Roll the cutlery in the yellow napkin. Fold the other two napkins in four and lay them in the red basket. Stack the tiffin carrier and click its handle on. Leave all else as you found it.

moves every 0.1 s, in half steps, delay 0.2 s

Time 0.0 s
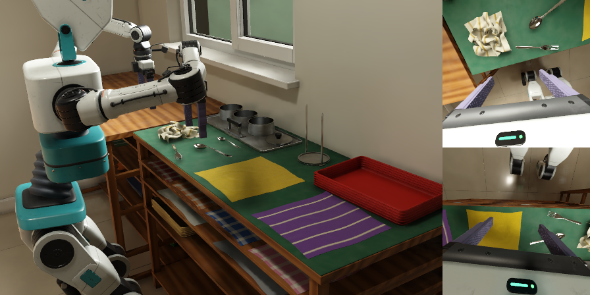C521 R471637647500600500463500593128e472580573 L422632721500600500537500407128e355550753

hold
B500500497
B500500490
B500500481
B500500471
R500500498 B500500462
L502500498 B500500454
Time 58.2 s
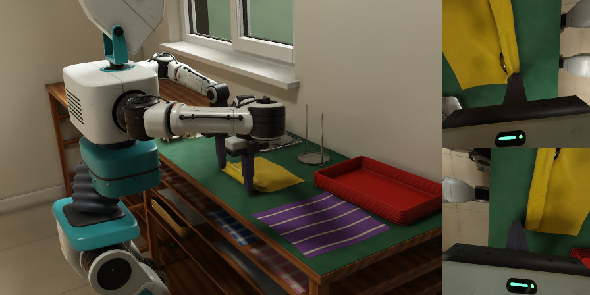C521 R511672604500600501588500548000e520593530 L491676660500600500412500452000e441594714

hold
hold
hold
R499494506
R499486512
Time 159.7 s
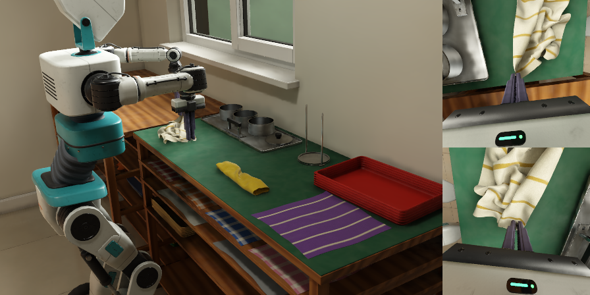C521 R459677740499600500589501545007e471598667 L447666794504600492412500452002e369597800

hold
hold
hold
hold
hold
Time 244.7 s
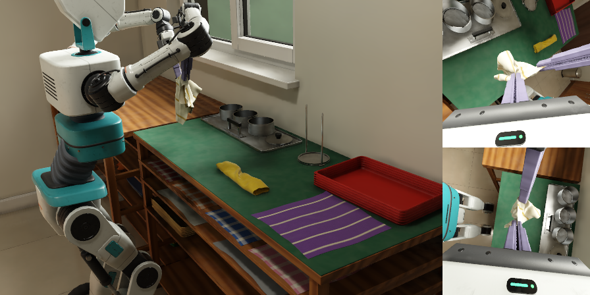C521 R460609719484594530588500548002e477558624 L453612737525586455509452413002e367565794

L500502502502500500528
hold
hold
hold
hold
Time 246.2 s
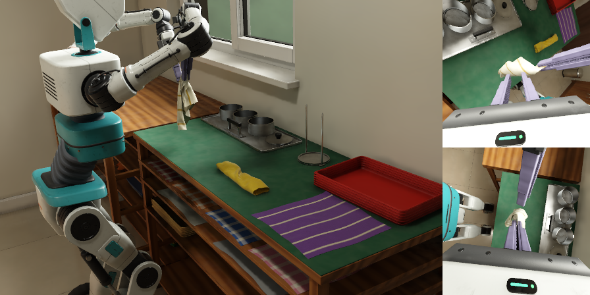C521 R460609719484594530588500548002e477558624 L453613737525586456509452413030e367565794

R502488500493500496500 L490512526499514487500
R502484498491500494500 L491504521497518485508
R504482499491500494500 L492502517498518483500
R504484499489502495500 L492504519498520481503
R502486498489502495500 L492506519498520481500
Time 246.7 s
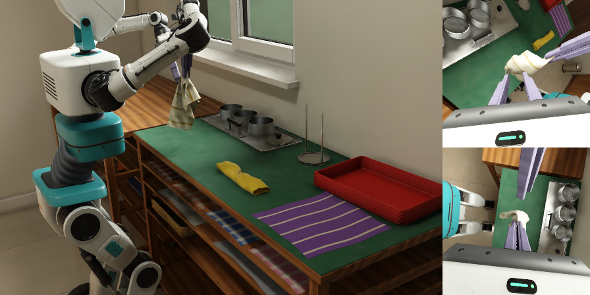C521 R461606718487596525588500548002e475556628 L451615742528583451494450413038e362570798

R503486497489500493500 L490506518498520483503
R505488497489500493500 L490506516496520483500
R504490499489500493500 L492506517496520481500
R502490498491500496500 L492510517500520482500
R501490496493500496500 L493510515500518480503
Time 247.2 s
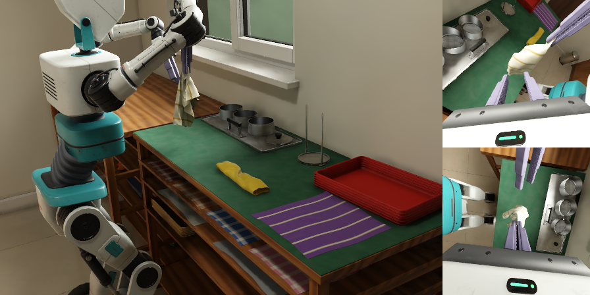C521 R462602718492599515588500548002e472552634 L449617747532576443469451418044e355578801

R501492496493500496500 L493512515500516480500
R500492498493500496500 L491512514502516480500e477512503
R502492498493500496500 L490514516503516478500
R503492497493500494500 L492518517501516478503
R502492498495500495500 L493520515500516480500
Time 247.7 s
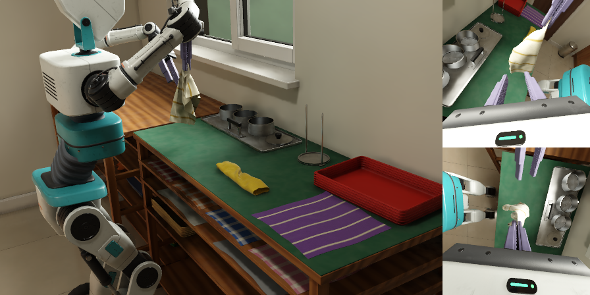C521 R462600717495600507588501548002e469549639 L446620751536570438446461425047e349583802

R500494498495500497500 L493520515503518478500
R501494496493500496500 L491524512503518478500
R501494496493500496500 L491526512503516478500
R500494498493500496500 L493526515501516478500
R500496498493500496500 L493528513500516480504
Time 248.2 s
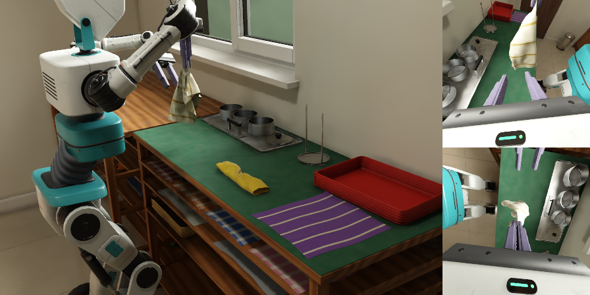C521 R463598716499600501588500548002e466547642 L444626755539563433428476435050e343589803

R502496498495500497500 L492530510502516480500
R503496497495500497500 L492530510503516478500
R501498496495500497500 L492528510502514480500
R500500498495500497500 L492524508502512484500
L495518505500510490500
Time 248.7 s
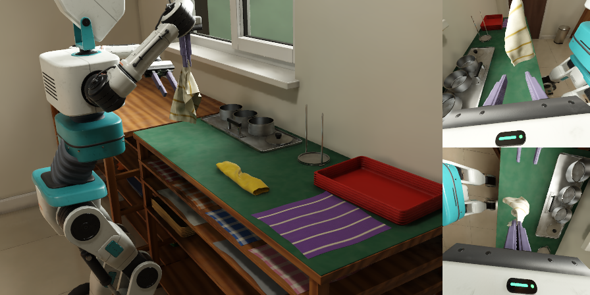C521 R463596716503600495588500548002e464546645 L442634759541556428416493447054e339595803

R500500500498500500500 L497512503501506494500
L500506502501502496500
R500500500
hold
hold
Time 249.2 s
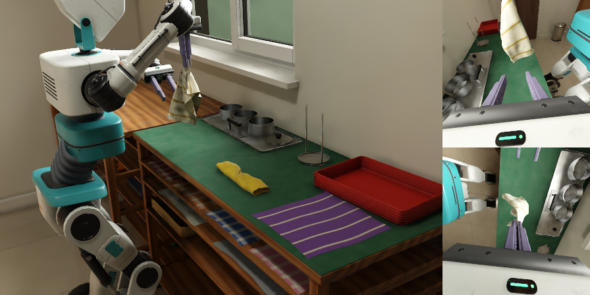C521 R463596715504600493588500548002e463546647 L441637760541553426412500452054e339597803

hold
hold
hold
hold
hold
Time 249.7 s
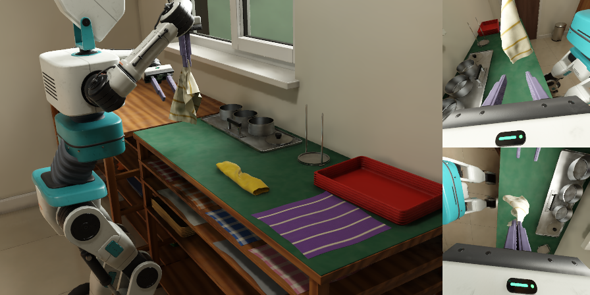C521 R463596715504600493588500548002e463546647 L441637760541553426412500452054e339598803

hold
R500500500500504500500 L500500498
R500500500500510500500 L501500496
R500498500500514500500 L503498495500498500500
R498498500500518500500 L504498493500496500500
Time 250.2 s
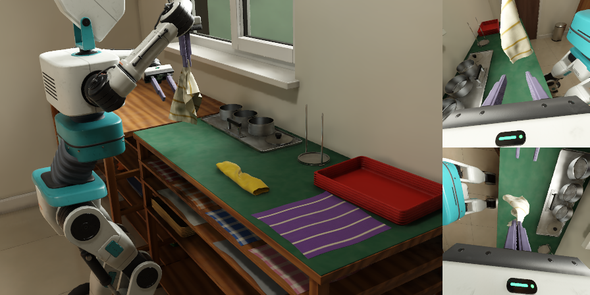C521 R463597715504600493589500546002e463546647 L441637760541553426412500452054e339597803

R498500498500520500500 L504498493500496500500
R498500498500520500500 L504500493500496500500
R500500500500520500500 L504500493498496500500
R500500500500522500500 L504498493498496500500
R498502500500522500500 L504498493500496500500
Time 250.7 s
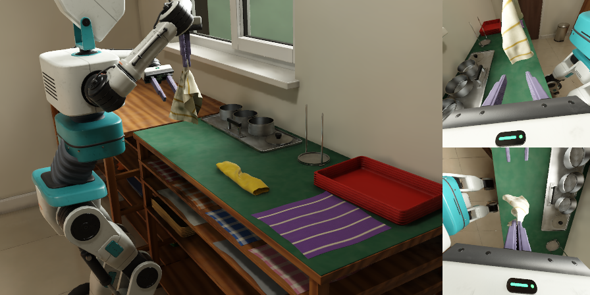C521 R463596715502600492596500530002e462545647 L442637758543553427414500449054e338597802

R498500500502520500500e493490494 L504498493500496500500
R498500498502520498500 L504500493500496500500
R498500500500520498500 L502500492500496500500
R500500500500520500500 L504498491500496500500
R500498500500522500500 L504498493500496498500
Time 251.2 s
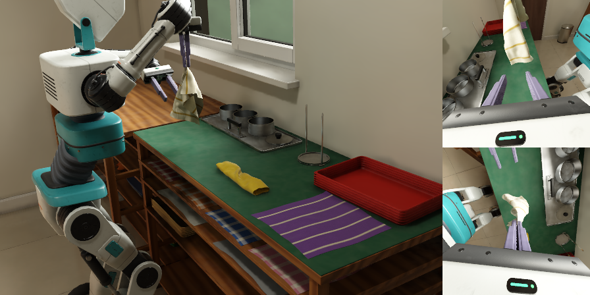C521 R462596715501600493600499510002e461543646 L443637756546553428416500446054e337597802

R500500498500522500500 L504498493498496498500
R498500500500520500500 L504500493498496500500e494492501
R498500500502520500500 L504500493500496500500
R498500500502522500500 L504498493500496500500
R498500500500522500500 L504498493500496500500
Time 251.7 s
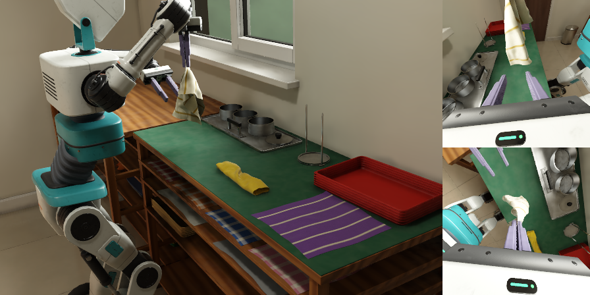C521 R462596715500600493599500490002e460543646 L444636753549552430418500443054e336597802

R500500500500520500500 L504500493500496500497
R500500500500520500500 L504500493498496500497
R500500498500522500500 L504500491498496500500
R498500500500522500500 L504498491500496500500
R498500500502520500500 L504498493500496500500
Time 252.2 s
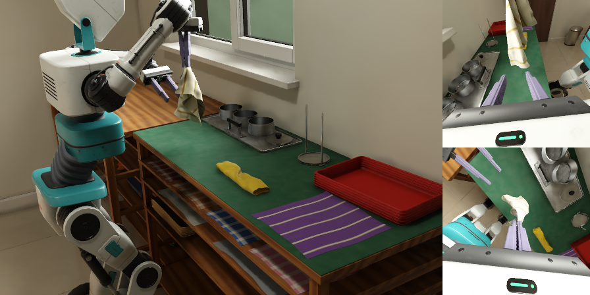C521 R462596715498600493595500470002e460542645 L445636751552551432420500439053e335596802

R498500500502520500500 L502498492500496500500
R500498500500522500500 L504500493500496500500
R500500500500522500500 L504500493500496500500
R498500500500520498500 L504500493498496500500
R498500500500520498500 L504498493498496500500
